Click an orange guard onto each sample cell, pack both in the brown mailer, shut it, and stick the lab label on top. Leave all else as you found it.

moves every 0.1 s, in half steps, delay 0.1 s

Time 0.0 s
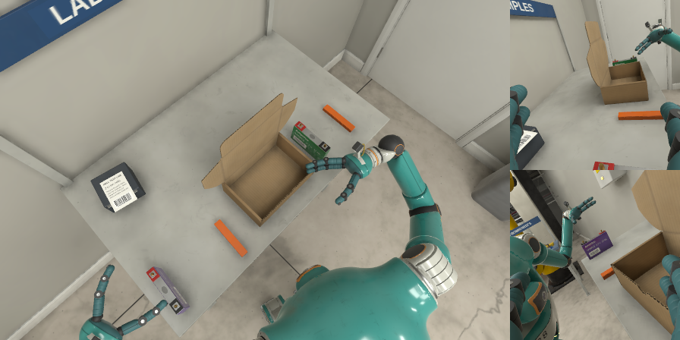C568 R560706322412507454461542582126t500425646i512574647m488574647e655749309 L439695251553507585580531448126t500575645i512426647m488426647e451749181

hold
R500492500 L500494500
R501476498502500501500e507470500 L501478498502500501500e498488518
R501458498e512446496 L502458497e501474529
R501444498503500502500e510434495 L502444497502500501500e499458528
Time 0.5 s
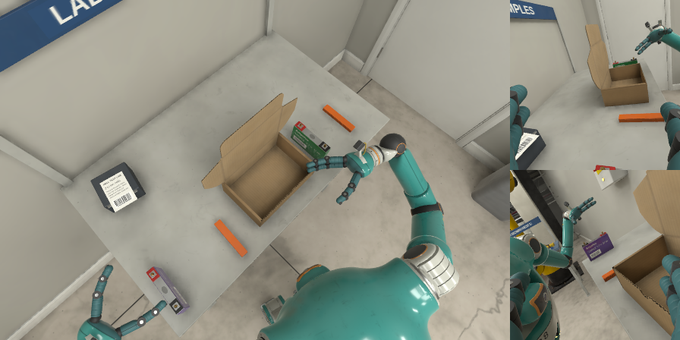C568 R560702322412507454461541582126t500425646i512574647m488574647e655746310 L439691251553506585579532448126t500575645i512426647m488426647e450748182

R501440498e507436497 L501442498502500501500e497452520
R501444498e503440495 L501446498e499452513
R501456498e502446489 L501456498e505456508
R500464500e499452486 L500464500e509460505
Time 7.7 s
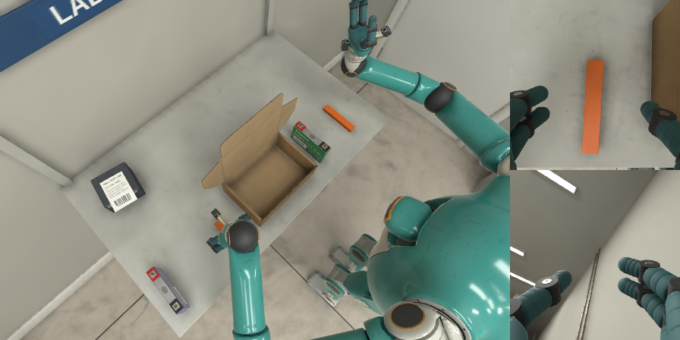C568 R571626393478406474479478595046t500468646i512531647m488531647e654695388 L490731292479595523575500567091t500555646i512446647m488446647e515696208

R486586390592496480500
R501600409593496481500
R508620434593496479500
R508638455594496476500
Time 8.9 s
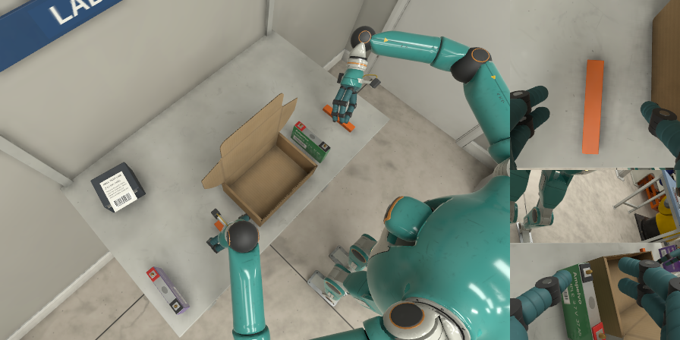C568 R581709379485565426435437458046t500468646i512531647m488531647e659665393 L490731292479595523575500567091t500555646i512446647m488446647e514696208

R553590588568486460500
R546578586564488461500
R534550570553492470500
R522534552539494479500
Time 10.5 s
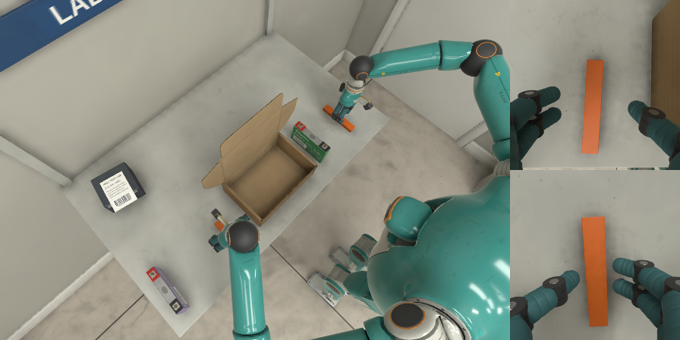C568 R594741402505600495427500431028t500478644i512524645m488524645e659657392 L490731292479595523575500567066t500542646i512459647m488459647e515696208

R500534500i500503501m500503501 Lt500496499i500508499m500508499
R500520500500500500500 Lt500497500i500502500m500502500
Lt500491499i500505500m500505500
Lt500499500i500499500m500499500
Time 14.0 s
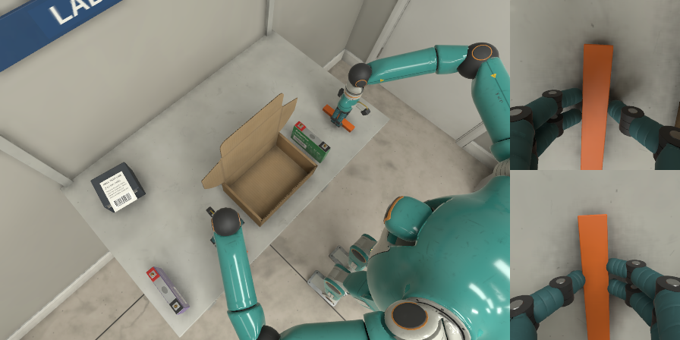C568 R594747402503600496427500432019t500482644i512518646m488518646e660660393 L489747292497600504575500566023t500521645i512480646m488480646e513700219

Lt500472486i500522490m500523490
Lt500474487i500522491m500522491
Lm500521491
Lt500475488i500521492
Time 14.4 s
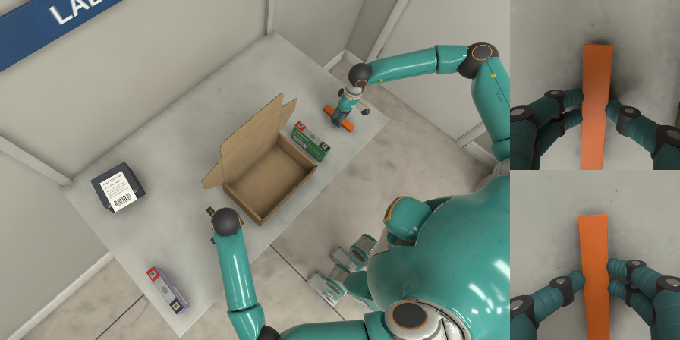C568 R594747402503600496427500432019t500482644i512518646m488518646e660660393 L489747292497600504575500566019t500518644i512482646m488482646e513700219

hold
hold
R500480500 L500476500
R500458500 L500450500
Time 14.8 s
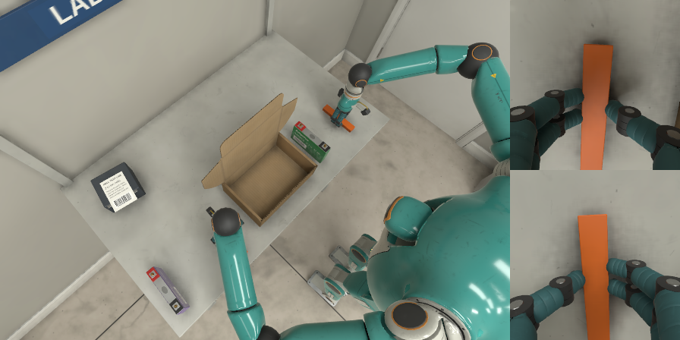C568 R594747402504600496427500432019t500482644i512518646m488518646e660660393 L489747291497600504575500566019t500518644i512482646m488482646e513700219

R500432500 L498422501e484448500
R500418500t500525488i500477490 L495406497t500476489i500520492m500520492e479422496
R494408492 L482398484e481410487
R483412483 L466408468e488420479
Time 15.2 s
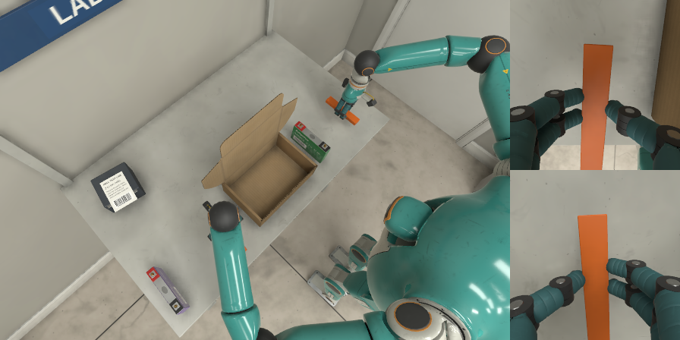C568 R594731402503600496427500432019t500482644i512518646m488518646e662654392 L488729291497600504575500566019t500518644i512482646m488482646e510690219

R461424462 L440432448
R442444441500498497500 L419458429
R431468427e435478480 L409482419
R424486422500498500500e427486477 L406496416
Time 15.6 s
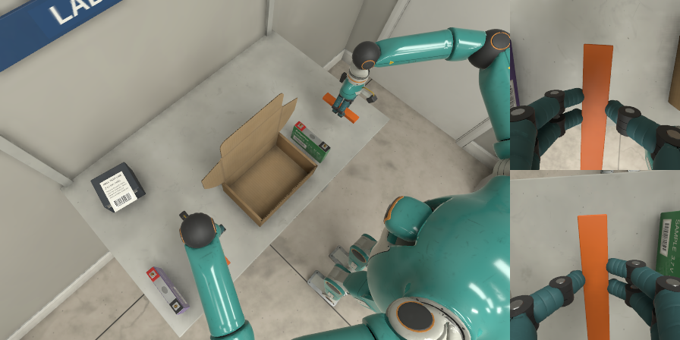C568 R584717392504600496428500431019t500482644i512518646m488518646e657647390 L475716279497600504575500566019t500518644i512482646m488482646e509677213

R422496419 L406502416
R422498419500498500500 L406500416
R427502423 L409502419
R433502430 L414502426
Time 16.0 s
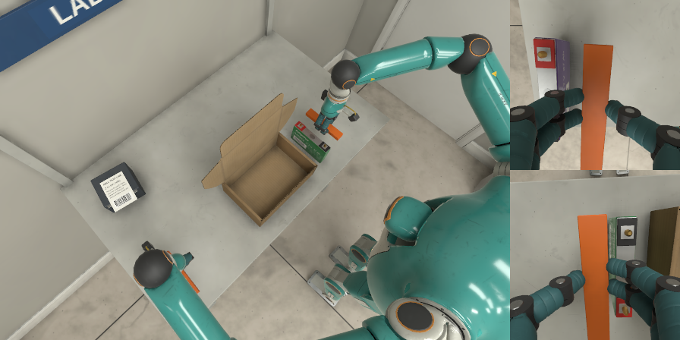C568 R568716375504600496429500430019t500482644i512518646m488518646e640645384 L454716260497600504575499566019t500518644i512482646m488482646e510673209

R446500446500498503500 L431502440
R461500462 L453502458
R481500479 L475500479
hold
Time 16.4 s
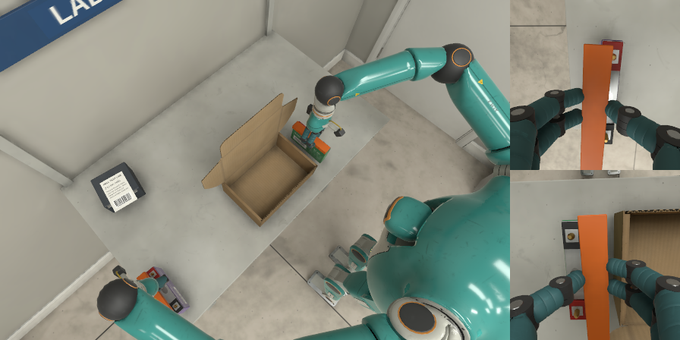C568 R557716364504600496429500429019t500482644i512518646m488518646e628646377 L441716248497600504575499566019t500518644i512482646m488482646e509672213

hold
hold
L492500491498492501500
L485498481497486500500
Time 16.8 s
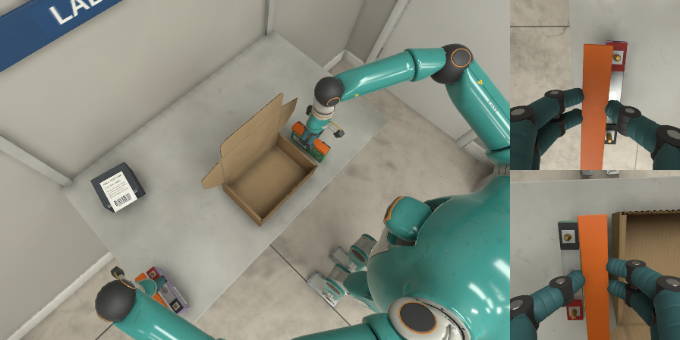C568 R557716364503600496429499429019t500482644i512518646m488518646e628646377 L441716248496600504575500566019t500518644i512482646m488482646e509671214

L489498486497488500500
hold
hold
hold
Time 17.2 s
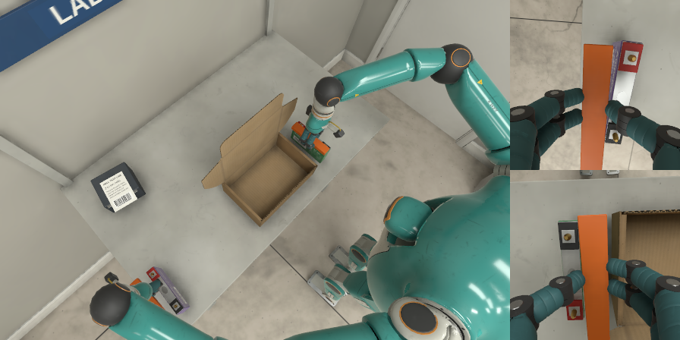C568 R557716364503600496429499429019t500482644i512518646m488518646e628646377 L439716246496600502570501571019t500518644i512482646m488482646e509671215

R511502517500502500500 L514502517501504502500
R520506535498504501500 L526504533501508502500
R523512538497504503500 L530510535501510502500
R518516529498504501500 L524516527501508502500
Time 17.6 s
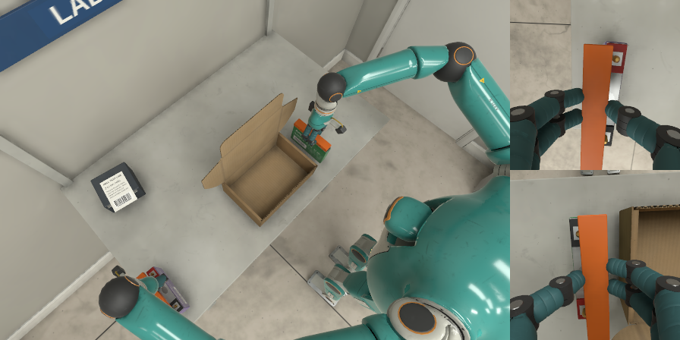C568 R560717368503600495428499431019t500482644i512518646m488518646e631647379 L442717250495600503573501569019t500518644i512482646m488482646e509672213

R509520514 L513522516
R503524503 L504524505
R500526500 L500526500
R500524500 L500524500
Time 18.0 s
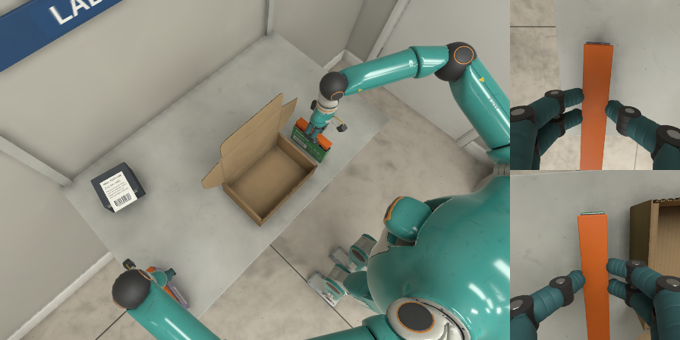C568 R562722371502600495427498432019t500482644i512518646m488518646e633649381 L445721253495600503574502567019t500518644i512482646m488482646e510674211

R500514500 L500516500
R500508500
hold
hold
R500520500 L500522500
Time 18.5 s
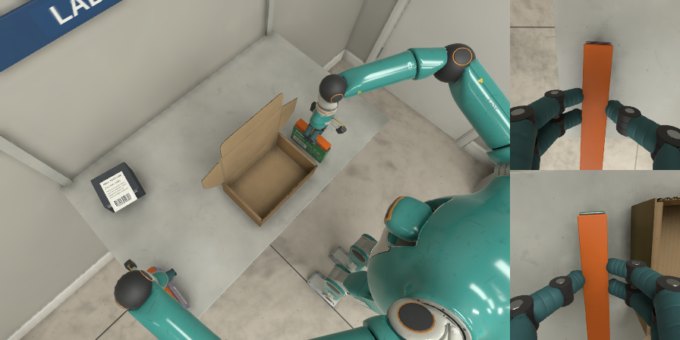C568 R561723371502600495427498432018t500482644i512518646m488518646e633650381 L445723253495600504574502567019t500518644i512482646m488482646e510675210

R500532500 L500530500
R500532500499500498500t500526487i500479492 L500530500
L498530501
Lt500475488
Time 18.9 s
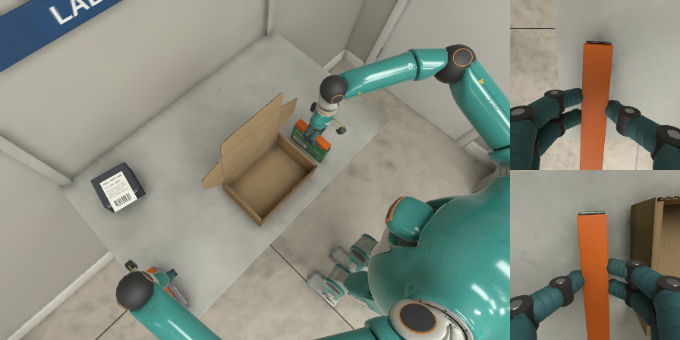C568 R561724371501600495427497432018t500482644i512518645m488518645e633651381 L445723253494600504574502567018t500518644i512482646m488482646e510675210

Li500521492m500521492
L498526501t500474487i500522491
R501520502 L498520501
R501512502 L498510501m500522491
R500504500 L497502500
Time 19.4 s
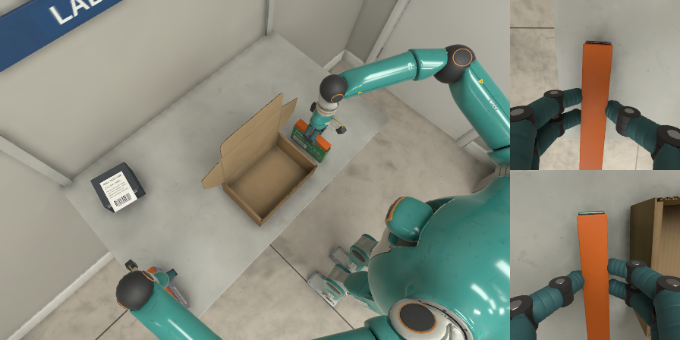C568 R561724371501600494427497432018t500482644i512518645m488518645e633651381 L445724253494600504574502567018t500517644i512482646m488482646e510675211

R500498500 L497496500
R501498502 L498494501
R501498502
L500496500
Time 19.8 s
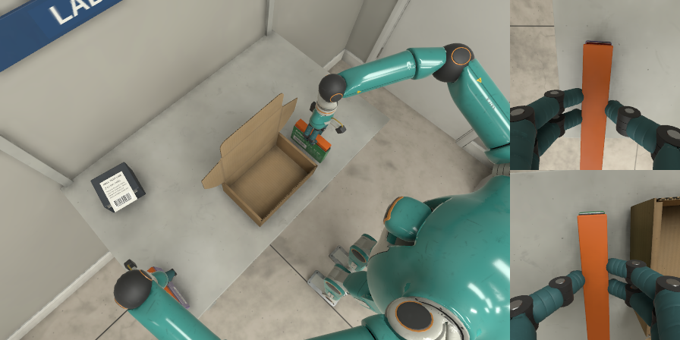C568 R561723371502600494427497432019t500482644i512518646m488518646e633650382 L445723253495600503574502567019t500518644i512482646m488482646e510675210

hold
Lt500478490i500517493m500517494
Lt500488497i500508499m500508499
Lt500521505i500478505m500472505
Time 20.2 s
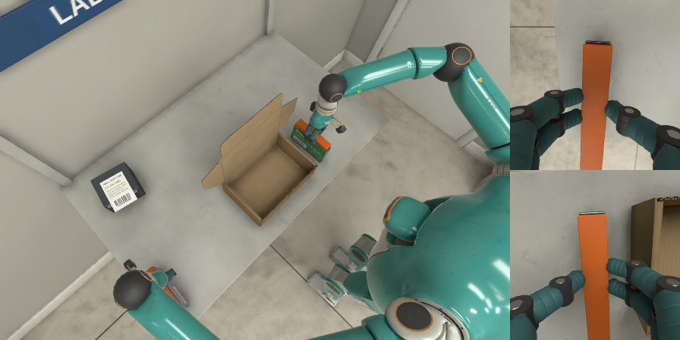C568 R561723371502600495427498432019t500482644i512518646m488518646e633650382 L445723253495600504574501567019t500518644i512482646m488482646e510674210

Lt500561497i500443499m500445499
Lt500580483i500424484m500424484
Lt500561480i500438478m500440478
Lt500531483i500465481
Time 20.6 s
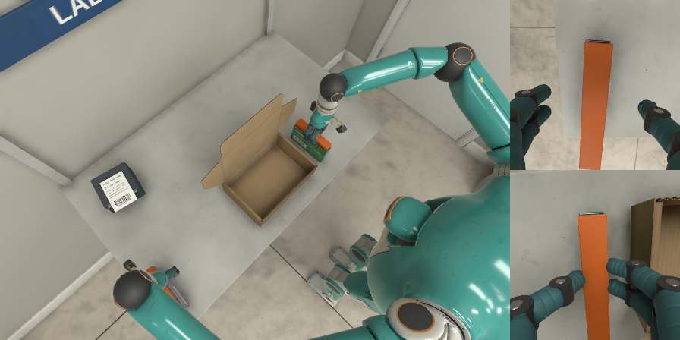C568 R562723371502600495427498432019t500482644i512518646m488518646e633650381 L445722253495600504574501567117t500568645i512434649m488433648e510674210

Lt500513490i500485489m500485489
hold
Rt500522490i500482493m500482493 Li500497498
Rt500515495i500488497m500488497
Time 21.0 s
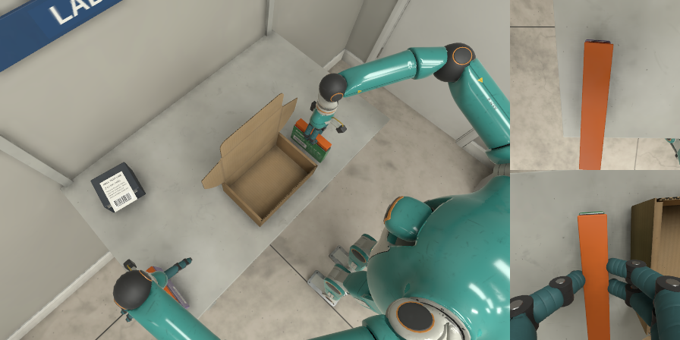C568 R562723371502600495427498432019t500482644i512518646m488518646e633650381 L445722253495600504574501567126t500600628i512399630m488398629e510674210

Rt500487505i500516504m500516504
Rt500446501i500559498m500557499
Rt500420484i500579484m500577486
Rt500435481m500566479
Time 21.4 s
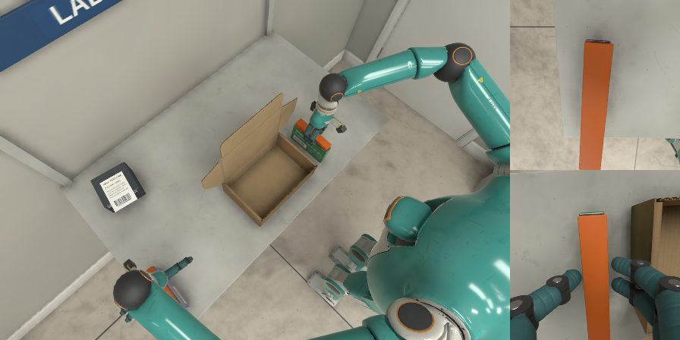C568 R562723371502600495427498432050t500468649i512535651m488535651e633650381 L445722253495600504574501567126t500602626i512397629m488398629e510674210

Ri500534482
Rt500485488i500515489m500516488
hold
Rm500503498
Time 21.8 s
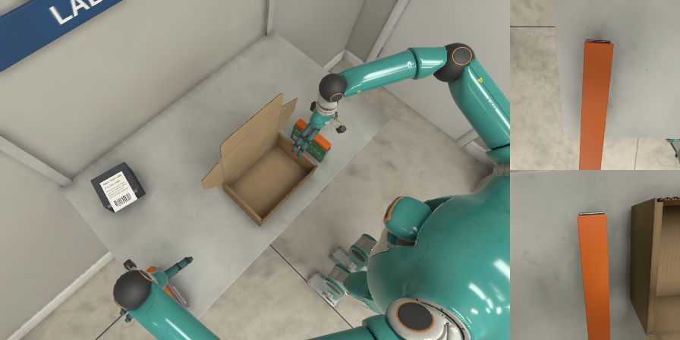C568 R562723371502600495427498432126t500404631i512599631m488599631e633650381 L445722253495600504574501567126t500602626i512397629m488398629e510674210

hold
R500500500500492503500 L501500502496508501500
R500496503498480510500 L504496502490522503500
R502492506495464517500 L507492502484536505500
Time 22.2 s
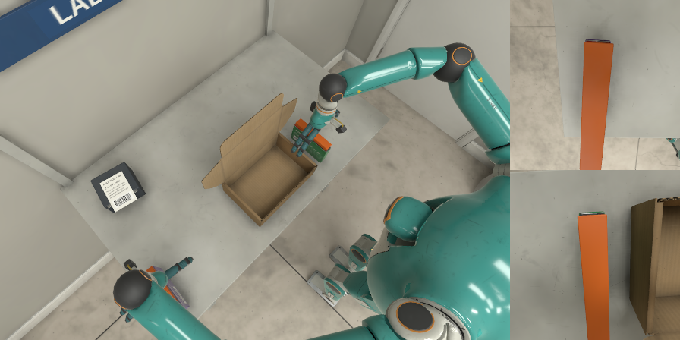C568 R561723371501600495429497430126t500398626i512602629m488602629e633650382 L445722253495600503576502565126t500602626i512397629m488398629e510674211

R505490509495452522500 L508490501478548505500
R503488510496444527500 L510488502475556505500
R502486512497440528500 L511488504474560506500
R503488510495440529500 L511490504472560507500
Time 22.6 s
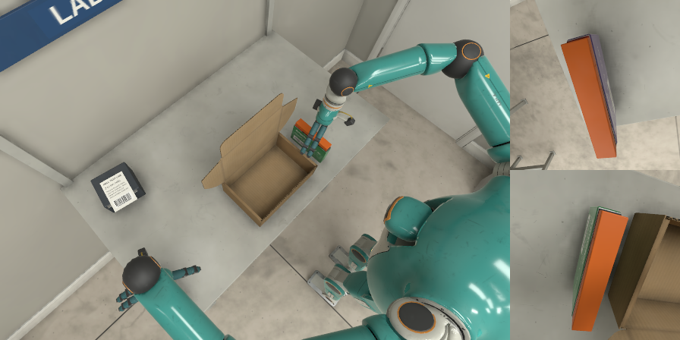C568 R562721373488599490457486411126t500398626i512602629m488602629e642651386 L446720253490599490593513535126t500602626i512397629m488398628e509672211

R504492512494442531500 L513492503469560507500
R506500513495444535500 L514498504465556508500
R507508512494448541500 L513508507461552509500
R510518512492452548500 L514520511455548511500
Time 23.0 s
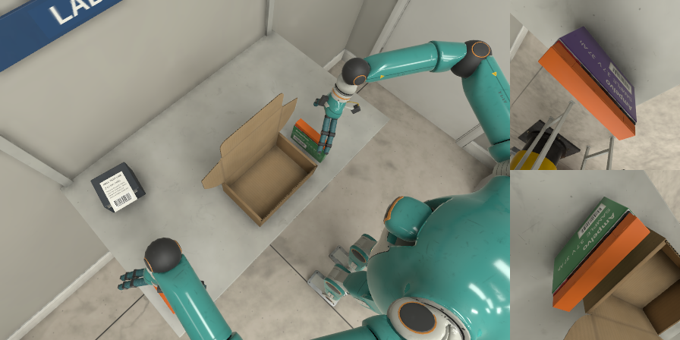C568 R562719375472594479503479402126t500398626i512602629m488602629e652657391 L449719253476594475597521488126t500602626i512397629m488398628e510670210

R511526514490458552500 L516528513450542515500e496524521
R514536514488462556500 L516536513447538517500
R514542514487466560500 L517542515444534517500e494522541
R514546514485468558500 L515544516445530518500e493506549
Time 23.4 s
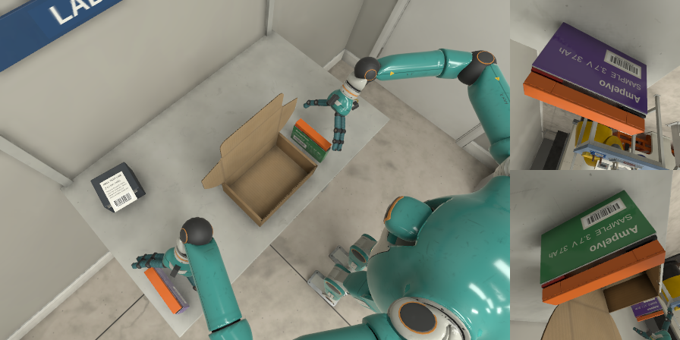C568 R564724377450577461541481411126t500398626i512602629m488602629e667671394 L452724255456577454585518450126t500602626i512397629m488398628e509674215

R514542514488472556500 L515542516448528519500e493498552
R512538511491476549500 L513538510456524515500e495500548
R506528508492482538500 L511530507466520512500e497502538
R503514503495488522500 L505514503481512508500e500500523
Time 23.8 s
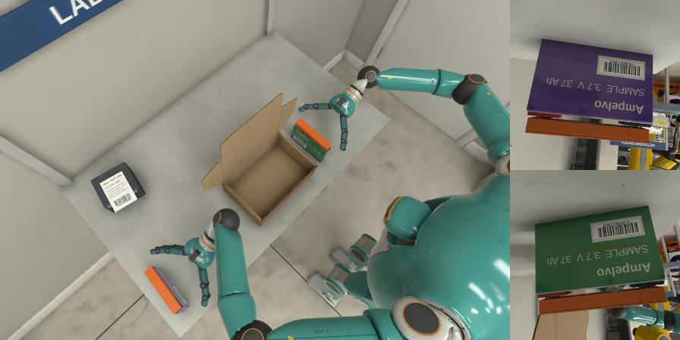C568 R567733380435550443564495423126t500398626i512602629m488602629e675693391 L454732258437550441570504429126t500602626i512397629m488398628e507675225

hold
L499502498
hold
hold
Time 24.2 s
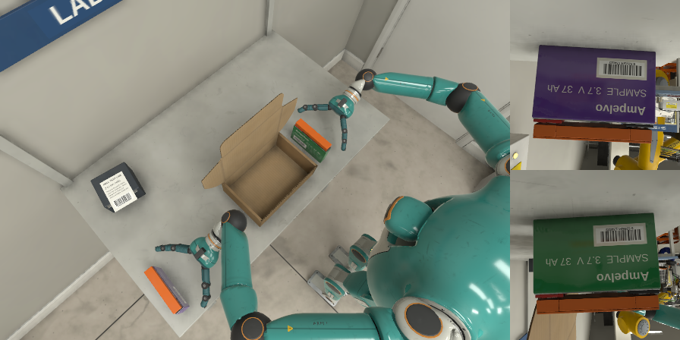C568 R567734380434542438568500427126t500398626i512602629m488602629e675698389 L455734258432542440566501425126t500602626i512397629m488398628e507675228

hold
R499492498504506489500 L496492498511494494500e499482496
R496482495507514477500 L493480495524486491500e500464487
R491468492510520461500 L490468490537478488500e500458472
